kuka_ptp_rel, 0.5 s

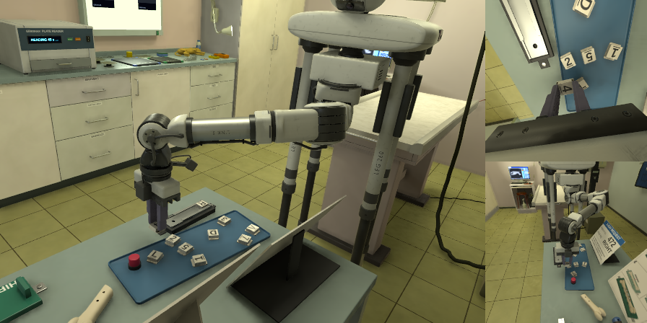R joints -17 103 100 78 76 83 -47, 808 -214 75, 1 0 -100, 19 98 0, 25. Torso joints 640. Camera 1306 279 552, -80 -44 -41, -52 85 8

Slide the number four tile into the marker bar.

PTP_REL {A1 0.88, A2 -1.08, A3 1.48, A4 7.13, A5 1.71, A6 -3.39, A7 -8.80}
GRIP(18.8)
